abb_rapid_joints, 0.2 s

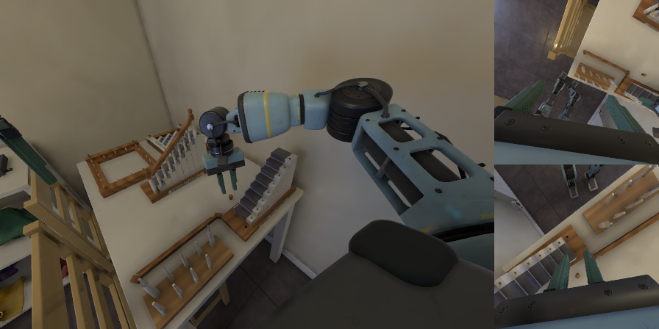R joints 129 29 -112 84 -66 85 56, 522 -171 227, -20 0 -98, 10 99 -2, 26. L joints 144 38 -88 99 -62 106 -86, 440 176 451, 0 0 -100, 47 -88 -1, 110. Torso joints 434. Base. Head -29 38. Camera 174 -42 607, 69 -39 -62, -49 -87 0
T_ROB_R: MoveAbsJ [129.1,28.9,-111.8,84.2,-65.5,85.1,55.6], vmax, fine, tool0;
T_ROB_R: g_MoveTo 25.8;
T_ROB_L: MoveAbsJ [143.9,37.5,-87.7,99.3,-62.0,106.1,-86.0], vmax, fine, tool0;
T_ROB_L: g_MoveTo 110.0;
Set_torso [433.7];
Set_base [0.0,0.0,0.0];
Set_head [-29.3,38.0];

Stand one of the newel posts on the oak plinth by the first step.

T_ROB_R: MoveAbsJ [127.4,23.9,-110.7,83.7,-63.7,83.6,63.2], vmax, fine, tool0;
Set_base [0.0,0.1,0.0];
